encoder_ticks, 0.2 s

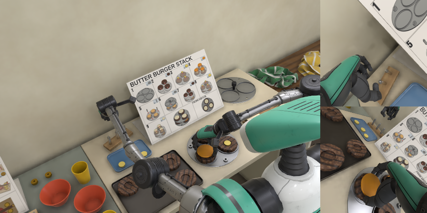R joints 102 34 -96 120 56 -66 65, 457 25 42, 0 0 -100, 87 49 0, 65, tips 15 7 124, 24 87 125, 6 87 125, -10 41 62, -22 40 56. L joints 87 21 -30 37 43 -72 -11, 754 299 105, -1 0 -100, -98 18 1, 22, tips 17 -21 106, 16 -73 108, 6 -43 74, -10 -40 66, -21 -39 60. Torso joints 205. Base. Camera -290 501 1038, 71 -29 -64, -46 -88 -11
3213,2438,953,3411,2688,1294,2785,65,15,7,124,24,87,125,6,87,125,-10,41,62,-22,40,56,3036,2288,1706,2466,2536,1227,1923,22,17,-21,106,16,-73,108,6,-43,74,-10,-40,66,-21,-39,60,205,0,0,2048

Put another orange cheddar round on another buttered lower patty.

3211,2440,953,3413,2684,1295,2786,50,15,11,124,24,85,125,6,86,125,-10,41,61,-21,40,56,3036,2288,1706,2465,2536,1227,1922,22,17,-21,106,16,-73,108,7,-43,74,-10,-41,66,-21,-39,60,205,0,0,2048
